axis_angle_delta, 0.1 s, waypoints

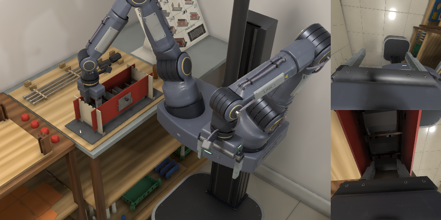R 313 -404 99, 0 1 -100, 1 100 1, 54. L 387 222 276, 0 0 -100, 0 -100 0, 110. Base. Camera 1134 625 1178, -59 -48 -64, -64 77 2

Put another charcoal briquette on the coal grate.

right position: 0.0 0.0 -0.3; rotation: -0.25 -0.35 0.90 0.6; gripper: 4.4
left position: 0.0 -0.1 0.0; rotation: -0.41 -0.88 0.22 0.1
base: 0.0 -0.1 0.0
